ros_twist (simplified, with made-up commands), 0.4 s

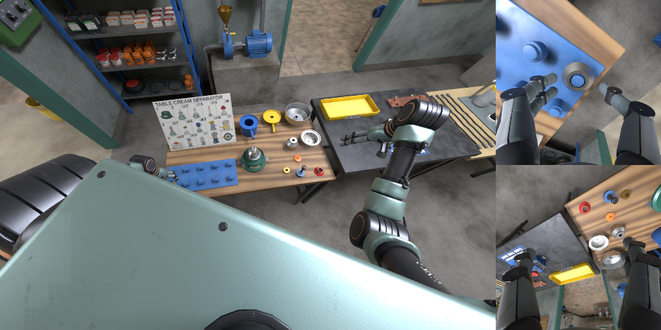R 608 -261 367, 27 3 -96, -9 100 0, 126, tips 0 -75 146, 12 74 147, -12 74 147. L 245 541 65, 2 -1 -100, -87 50 -2, 63, tips 0 41 146, 12 -39 147, -12 -40 147. Base. Camera 112 25 903, 42 17 -89, 37 -93 0

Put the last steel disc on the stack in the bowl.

right_twist: {linear: {x: 0.000, y: 0.000, z: 0.000}, angular: {x: 0.00, y: 0.00, z: 0.00}}
right_gripper: {position: 0.126}
right_thumb: {thumb_x: 0.000, thumb_y: 0.000, thumb_z: 0.000}
right_index: {index_x: 0.000, index_y: 0.000, index_z: 0.000}
right_middle: {middle_x: 0.000, middle_y: 0.000, middle_z: 0.000}
left_twist: {linear: {x: 0.000, y: -0.003, z: -0.023}, angular: {x: 0.00, y: 0.00, z: 0.00}}
left_gripper: {position: 0.063}
left_thumb: {thumb_x: 0.000, thumb_y: 0.000, thumb_z: 0.000}
left_index: {index_x: 0.000, index_y: 0.000, index_z: 0.000}
left_middle: {middle_x: 0.000, middle_y: 0.000, middle_z: 0.000}
cmd_vel: {linear: {x: 0.000, y: 0.000}, angular: {z: 0.000}}
